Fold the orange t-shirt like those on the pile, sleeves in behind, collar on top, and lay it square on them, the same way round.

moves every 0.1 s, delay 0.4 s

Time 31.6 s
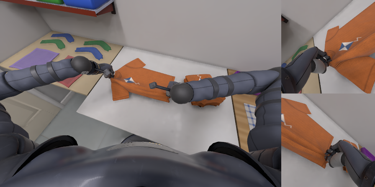C559 R539617317500600500533500594000t519548621i523560626m503554625r488550622l472552609e611561297 L451616349500600500467500406000t513444617i523443625m503447623r488447622l473446609e373562284

R501472502e500471500 L500472502t504483490i493522490m501507497r500501500l500501500e500491503
R501476502e501474498 L500476503e501490504
R501480502 L501480502e500491502
R501486501 L501486501i492519491m500508496l500501500
R501491501 L500490501
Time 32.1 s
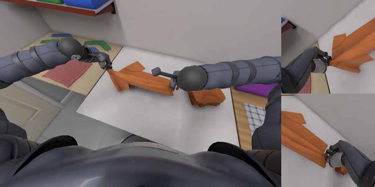C559 R539599319500600500533500594000t519548621i523560626m504554625r488549622l472551609e612550297 L451599350500600500466500406000t515443617i526444626m504447623r488449622l473447609e373555285

R500495501 L500495501
R500498500
hold
hold
hold
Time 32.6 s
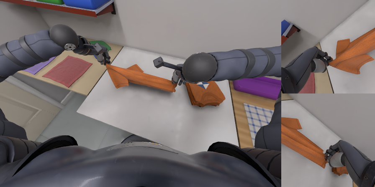C559 R540591319500600500533500594000t519548621i523560626m504554625r488549622l472551609e612542296 L451591351500600500466500406000t514441616i525445625m503447624r488450622l472448610e374552286

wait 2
R500499500 L499499499
R501497501 L500497498500499500500
R502493503500498500500 L500493497500498500500
R504490504500497500500 L501490496501498500500
R505487505500496500500 L501487494500497500500
R506485506500496500500 L501485493500495500500
R506483508500495500500 L502483492500495500500
